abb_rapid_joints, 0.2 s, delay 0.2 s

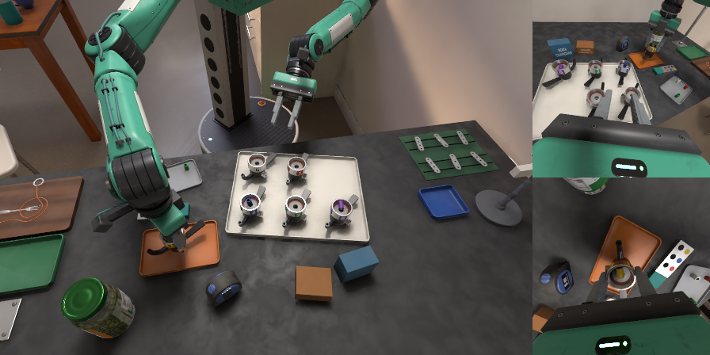R joints 53 66 -44 49 72 -89 -111, 557 -775 78, 0 -1 -100, -100 3 0, 49. L joints 69 -13 -87 72 -137 34 30, 552 -400 149, 31 -81 -50, -93 -37 1, 34. Torso joints 583. Camera 902 -853 655, -41 46 -79, 74 67 0
T_ROB_R: MoveAbsJ [53.4,66.2,-44.3,49.1,71.6,-88.9,-110.7], vmax, fine, tool0;
T_ROB_R: g_MoveTo 49.3;
T_ROB_L: MoveAbsJ [69.5,-13.3,-87.4,72.0,-136.6,34.1,29.8], vmax, fine, tool0;
T_ROB_L: g_MoveTo 34.4;
Set_torso [583.5];

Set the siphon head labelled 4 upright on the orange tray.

T_ROB_R: MoveAbsJ [52.6,65.7,-44.3,48.5,71.7,-87.9,-110.9], vmax, fine, tool0;
T_ROB_R: g_MoveTo 39.5;
